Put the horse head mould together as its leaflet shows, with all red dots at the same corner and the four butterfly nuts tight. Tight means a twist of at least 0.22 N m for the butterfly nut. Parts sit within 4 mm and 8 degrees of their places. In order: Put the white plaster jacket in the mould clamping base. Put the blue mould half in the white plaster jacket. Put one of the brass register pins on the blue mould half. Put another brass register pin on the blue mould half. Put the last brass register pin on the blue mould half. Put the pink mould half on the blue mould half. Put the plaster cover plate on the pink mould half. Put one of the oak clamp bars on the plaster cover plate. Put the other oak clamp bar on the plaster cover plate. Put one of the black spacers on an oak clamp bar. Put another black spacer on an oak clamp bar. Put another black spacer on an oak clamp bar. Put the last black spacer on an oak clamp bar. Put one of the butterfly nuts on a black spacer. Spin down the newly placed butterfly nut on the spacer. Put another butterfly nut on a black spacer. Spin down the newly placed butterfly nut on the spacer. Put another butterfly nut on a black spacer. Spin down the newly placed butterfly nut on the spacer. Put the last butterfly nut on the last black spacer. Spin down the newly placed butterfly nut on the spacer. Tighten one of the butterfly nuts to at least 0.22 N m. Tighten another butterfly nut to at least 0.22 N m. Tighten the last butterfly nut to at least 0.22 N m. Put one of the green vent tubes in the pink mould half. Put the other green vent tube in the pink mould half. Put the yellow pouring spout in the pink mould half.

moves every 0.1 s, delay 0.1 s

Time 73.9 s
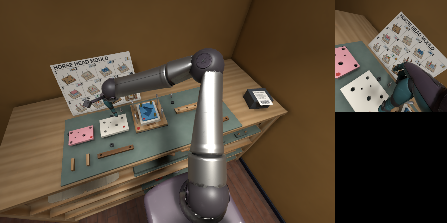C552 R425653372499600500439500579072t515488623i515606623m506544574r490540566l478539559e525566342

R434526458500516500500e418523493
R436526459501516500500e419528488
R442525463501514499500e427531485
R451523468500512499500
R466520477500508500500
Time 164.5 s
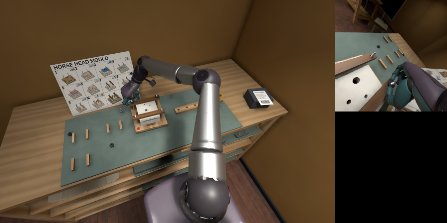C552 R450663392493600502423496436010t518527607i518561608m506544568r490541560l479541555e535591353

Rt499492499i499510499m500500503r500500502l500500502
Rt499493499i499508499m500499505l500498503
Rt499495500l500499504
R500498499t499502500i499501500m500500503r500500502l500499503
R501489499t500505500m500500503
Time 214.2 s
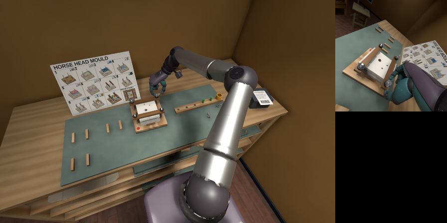C552 R486654404500600500405500470021t515522624i516571626m507544574r490540566l479539560e558582344

R514500514i499501500
R518499507e507507500
R520499499i499497500
R519499492i499495499
R516500486i500493499
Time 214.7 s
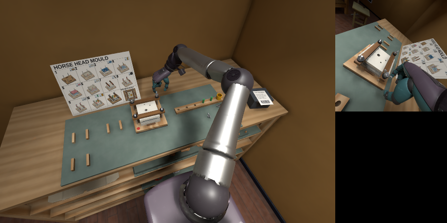C552 R491654409500600500404500471025t515522624i514579626m507544574r490540566l479539560e559585345

R509500482i501491499
R502500478i502491499
R494500479
R487500482i501495500
R482500489i501500501
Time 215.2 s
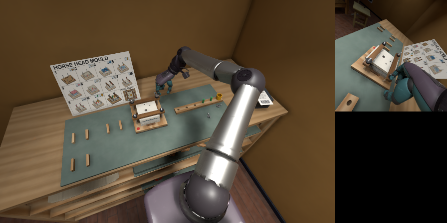C552 R494654402500600500404500471019t515522624i515567624m507544574r490540566l479539560e564581340

R479500497i500503501
R481500504i500506501
R484500511i499508501
R490500516i499509501
R497499519i499507501
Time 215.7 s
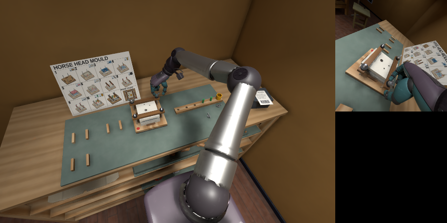C552 R487654403500600500404500470019t515522624i516569625m507544574r490540566l479539560e559583344

R505499518i499505500
R512499515i499502500
R518500509
R520500502i499497500
R520500495i499495500
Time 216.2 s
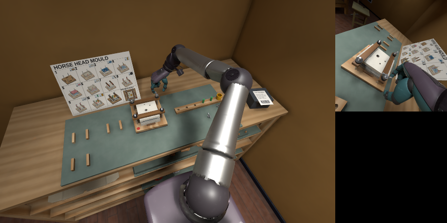C552 R489654409500600500404500470024t515522624i515578626m507544574r490540566l479539560e558585345

R517500488i500493499
R511500482i501492499
R504500479i502491499
R496499479i502493499
R489499481i502494500
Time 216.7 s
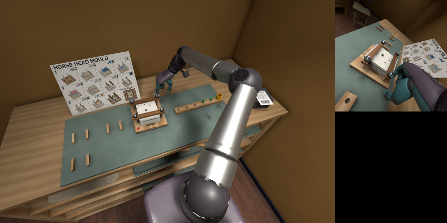C552 R495654404500600500404500471021t515522624i514571625m507544574r490540566l479539560e564582341

R483500487
R480500495i500502501
R482500502i500505501
R486500506i499507501
R491500507i499509501
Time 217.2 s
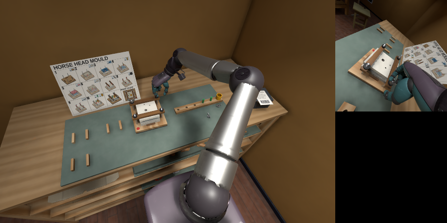C552 R489654401500600500404500471018t515522624i516565625m507544574r490540566l479539560e561581342

R495500507i498509501
R497499506i498508501
hold
hold
hold
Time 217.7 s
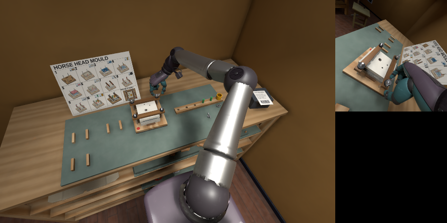C552 R487654404500600500404500470022t515522624i515575626m507544574r490540566l479539560e559582343

Ri499500499
Ri499499499
R500498499t500504500i500494500
R501488499t500505499i500494499m500500499r500500499l500500499
R501474499t500509499i501490499m500500497r500500497l500500497e501492496
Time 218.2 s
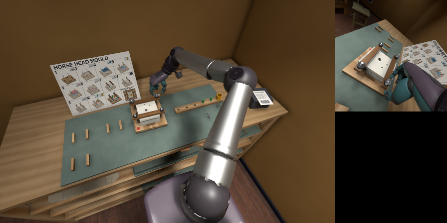C552 R487654404500600500404500470022t515522624i515575625m507544574r490540566l479539560e559582343

R505455499t500508498i501490498l501500497
R512444497500502500500m500500497r500500497
R532460490500504500500t501505499i501495499m500500497r500500497l501501497
R554486484500507500500t500494502i499504502m499500502r500500502l500500502
R569515480500508500500i499505502m499500502r500501503l500500502
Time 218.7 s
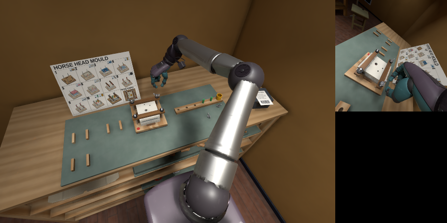C552 R493638402500600501404501473006t515533622i516563624m507544570r490540562l479539556e565574336

R574529480500509501500l500500502
R574536480500508500500m500500502r500500502l500500502
R573538480499509500500r500500501e544511468
R573538479499509500500m500500502
R573538479500509500500
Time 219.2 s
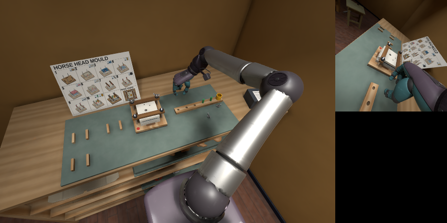C552 R520649395500600500401500484015t515526625i515569626m506544573r490540566l479539559e580574325

R573538479500508500500
R571537479500508500500
R564535481500507500500
R555531484500507500500
R539526489
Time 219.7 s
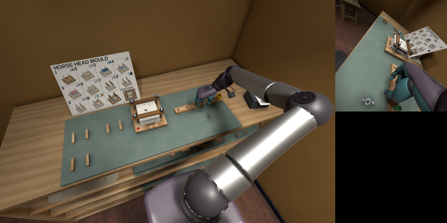C552 R553667387499600500400499498016t515525625i515569626m506544574r490540566l479539560e596582310

R524522492500503499500
R511514496
hold
hold
hold
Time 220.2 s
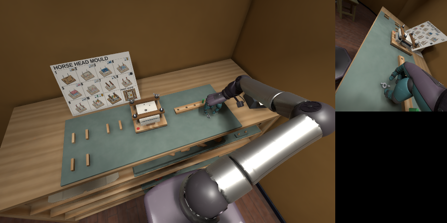C552 R562674384500600500400500501016t515525625i515569626m506544574r490540566l479539560e599585308

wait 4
R498499498
hold
hold
R499499499
hold
hold
R499501499500494500500
R499504499500487500500
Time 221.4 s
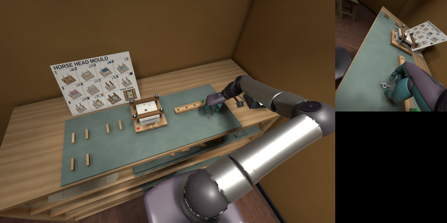C552 R561674384500600500400500501016t515525625i515569626m506544574r490540566l479539560e599585308

R498506499500482500500
R498506499500482500500
R499506499500487500500e498512511
R499505499
R499507499
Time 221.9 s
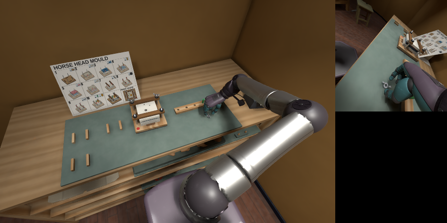C552 R561676384500600500402500479016t515525625i515569626m506544574r490540566l479539560e598590314

R499509499
R500511499
R500510499
R500507499
hold
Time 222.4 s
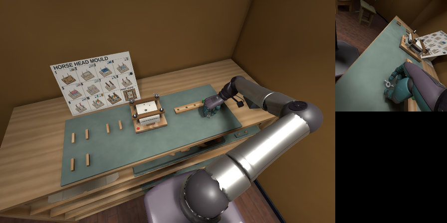C552 R561680384500600500402500479016t515525625i515569626m506544574r490540566l479539560e598592315

hold
hold
Rt500506500i500493500
hold
Rt500506500i500493500
Rt500505500i501490499
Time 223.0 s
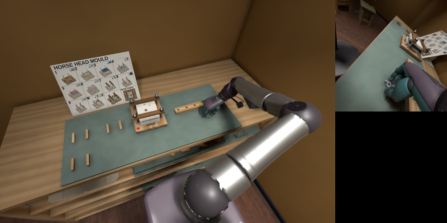C552 R561681384499600500402499479009t515530625i515566627m506544574r490540566l479539560e598593315

Rt500505500i501490499
Rt500505500i501490499
Rt500503499i501494498
Rt501507497i502490496m500500498r500500498l500500499
Rt501509497i502488496m500500497r500500497l501500497
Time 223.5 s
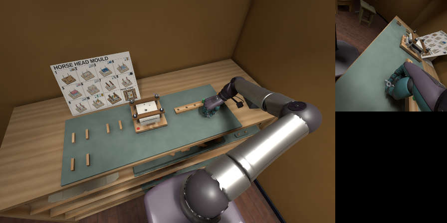C552 R561681384499600500402499479004t515533625i515561627m506544574r490540566l479539560e598593315

Rt501510497
R500496499m500500497r500500497
R500490499m500500497r500500497l501500497
R494481498t501508498i502491497m500500497
R485472497500499500500t501505498i501494498m500500497r500500497
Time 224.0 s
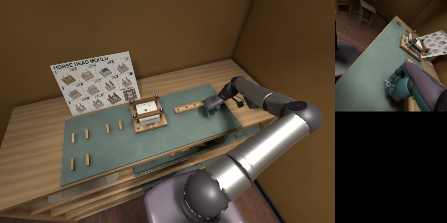C552 R561679384500600500402500479004t515533625i516560626m506544569r490540561l480539555e597591314

R470467496t501505499m500500497r500501498l500501499
R454467495500498500500i500495499m500500498
R441467495500498500500l499501500
R432468494500498500500e483477508
R429469493500498500500t500506498i501494498m500500501r499501501
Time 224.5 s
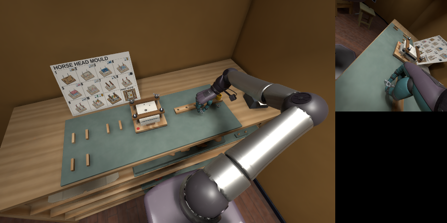C552 R542665383500600500403500476004t515533625i515560626m506544567r491541559l478540554e592581315

R427469492500498500500
R428469492500497500500
R428469492
R430470493500498501500
R434472493500498501500
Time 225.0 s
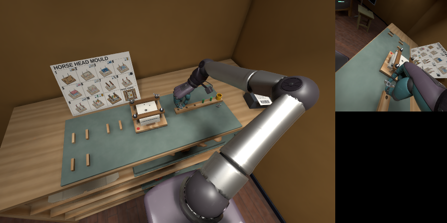C552 R515654380501600500404500473004t515533624i516560626m506544568r490542560l478540554e584573320

R441478494500498501500
R450487494
R464497496
R479507497
R492510498
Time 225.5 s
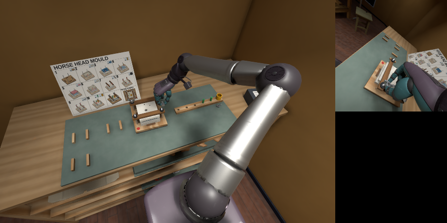C552 R493648378500600499404500471004t515533624i516560626m506544568r490542560l478540554e573568327

R499508499
R501503499501499500500
hold
hold
hold
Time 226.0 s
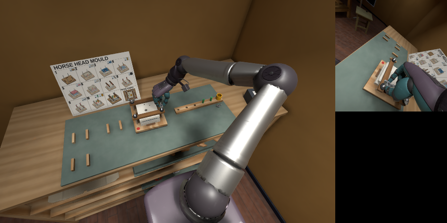C552 R492650378500600500404500471004t515533624i516560626m506544568r490542560l478540554e572569328

hold
hold
R501500499
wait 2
R500502499500500502500
R500504500501500503500
R500506500
R500506499
R500507499
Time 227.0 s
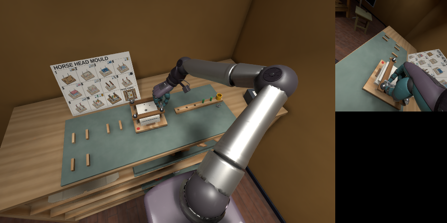C552 R492651379498600501404498471004t515533624i516560626m506544568r490542560l478540554e574570328

R500508499
R500508499
R500508499
hold
Rt502506499
